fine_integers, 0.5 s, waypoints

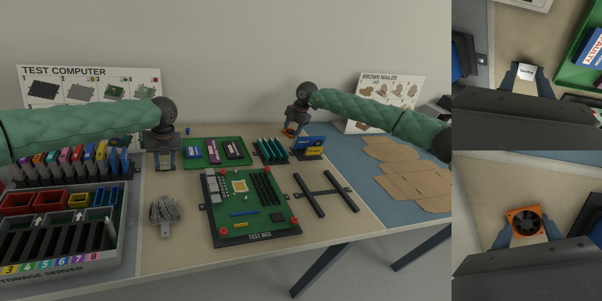R 960 -343 816, 0 0 -100, -94 -35 0, 59. L 785 249 827, 0 0 -100, 1 -100 0, 39. Base. Camera 208 247 1380, 72 -27 -64, -23 -96 14
95989,-34325,81582,-25806,17873,-43,5873,78453,24868,82678,31384,97,-10,3891,0,0,0

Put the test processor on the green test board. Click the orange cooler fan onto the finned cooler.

94017,-33083,88623,-25799,17871,-55,5285,76203,20955,88245,31382,101,17,3505,3,-1,-2
